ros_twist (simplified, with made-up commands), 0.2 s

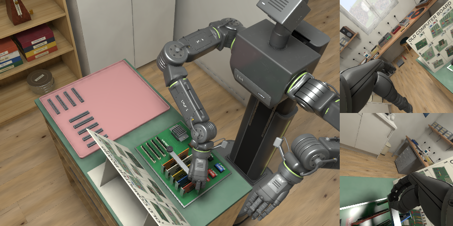R 502 150 108, 0 -1 -100, 70 71 -1, 16, tips 8 23 104, 20 51 105, 4 52 105, -9 36 47, -18 35 43. L 500 365 340, 0 0 -100, -100 0 0, 81, tips 13 10 103, 18 -89 104, 3 -90 105, -11 -90 102, -24 -88 86. Base. Camera 970 502 1202, -41 -48 -78, -79 61 4

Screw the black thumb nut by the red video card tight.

right_twist: {linear: {x: -0.003, y: -0.002, z: 0.000}, angular: {x: 0.01, y: -0.04, z: -0.31}}
right_gripper: {position: 0.001}
right_thumb: {thumb_x: 0.005, thumb_y: 0.001, thumb_z: -0.003}
right_index: {index_x: 0.000, index_y: 0.000, index_z: 0.000}
right_middle: {middle_x: -0.003, middle_y: 0.001, middle_z: -0.005}
right_ring: {ring_x: 0.000, ring_y: 0.000, ring_z: 0.000}
right_little: {little_x: 0.000, little_y: 0.000, little_z: 0.000}
left_twist: {linear: {x: 0.000, y: 0.000, z: 0.000}, angular: {x: 0.00, y: 0.00, z: 0.00}}
left_gripper: {position: 0.081}
left_thumb: {thumb_x: 0.000, thumb_y: 0.000, thumb_z: 0.000}
left_index: {index_x: 0.000, index_y: 0.000, index_z: 0.000}
left_middle: {middle_x: 0.000, middle_y: 0.000, middle_z: 0.000}
left_ring: {ring_x: 0.000, ring_y: 0.000, ring_z: 0.000}
left_little: {little_x: 0.000, little_y: 0.000, little_z: 0.000}
cmd_vel: {linear: {x: 0.000, y: 0.000}, angular: {z: 0.00}}
